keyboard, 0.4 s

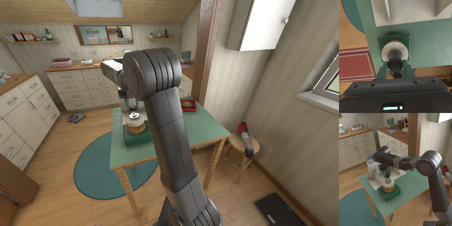R -206 376 597, 1 100 0, 95 -1 31, 40. Base. Camera 613, 0 57 82, 100 0 0

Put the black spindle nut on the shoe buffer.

> a2 f12 s1 q1 x40
